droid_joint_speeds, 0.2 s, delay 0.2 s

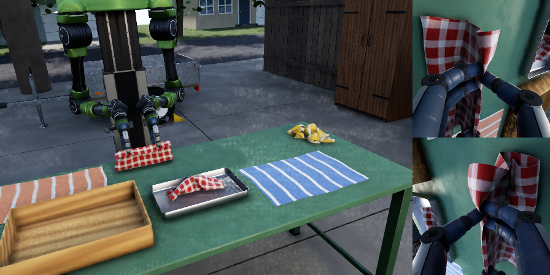R joints -30 -20 121 -46 -40 -133, 481 -93 93, 54 1 -84, -84 -1 -54, 0, tips 0 -5 142, 12 6 145, -12 7 145. L joints -40 -15 117 -56 -50 -122, 478 45 94, 55 1 -84, 84 2 55, 0, tips 0 5 142, 12 -6 144, -12 -6 145. Torso joints 638. Base. Camera 1804 -194 673, -87 31 -39, 36 93 -5

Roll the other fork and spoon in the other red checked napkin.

[-0.44, -0.28, -0.21, -1.31, -0.27, 1.37, 1.00, 0.000, 0.000, 0.000, 0.000, 0.000, 0.000, 0.000, 0.000, 0.000, -0.47, -0.22, -0.22, -0.88, -0.32, 0.92, 1.00, 0.000, 0.000, 0.000, 0.000, 0.000, 0.000, 0.000, 0.000, 0.000, 0.000, 0.000, 0.000, 0.00]
